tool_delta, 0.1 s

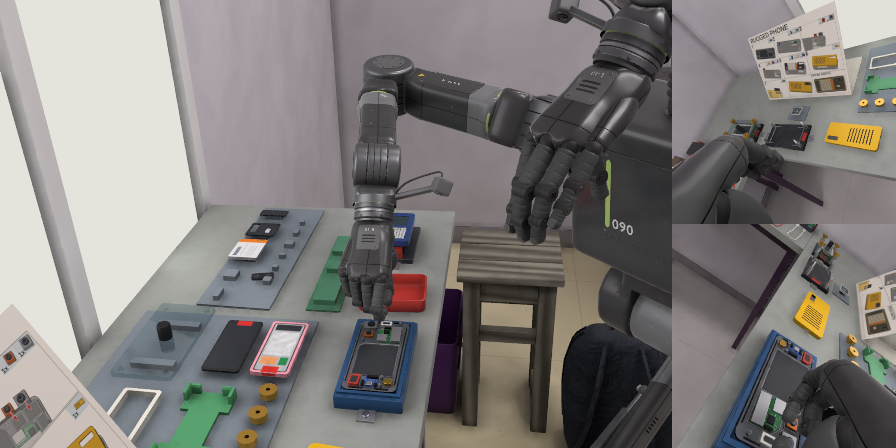R 30 608 910, 6 100 -2, -28 0 -96, 5, tips 18 33 106, 18 61 108, 6 44 72, -10 41 62, -22 40 56. L 199 317 644, 0 100 0, 84 0 55, 96, tips 15 12 123, 21 -106 124, 4 -106 125, -13 -107 122, -28 -104 102. Base. Camera 660, -3 45 89, 100 7 0

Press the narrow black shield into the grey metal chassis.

R499499499500500500502t500497501i500503500m500499502r500500502l501499504 L500500500 B500500500
